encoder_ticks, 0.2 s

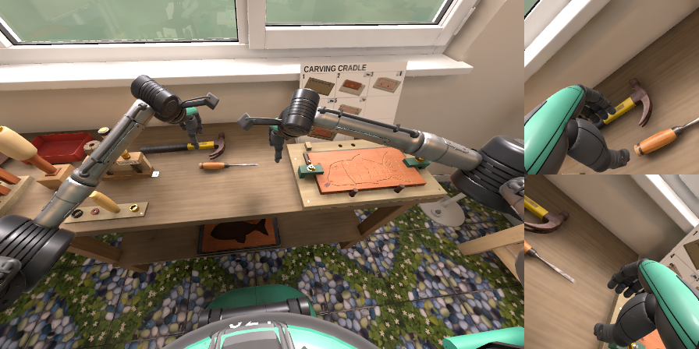R joints 76 44 -75 115 41 -81 68, 520 -95 123, 0 0 -100, 100 1 0, 55, tips 15 12 125, 21 82 125, 4 82 125, -13 82 122, -27 84 109. L joints 53 31 -40 99 28 -85 40, 599 146 124, 1 -1 -100, -100 -2 -1, 55, tips 15 -12 125, 21 -81 126, 4 -82 125, -13 -83 122, -28 -84 109. Torso joints 222. Base. Head -6 44. Camera 145 -9 500, 60 -8 -79, -10 -99 2
2914,2552,1194,3361,2512,1123,2826,55,15,12,125,21,82,125,4,82,125,-13,82,122,-27,84,109,2654,2398,1592,3178,2365,1081,2503,55,15,-12,125,21,-81,126,4,-82,125,-13,-83,122,-28,-84,109,222,0,0,2048,1979,2548

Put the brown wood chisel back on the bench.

done
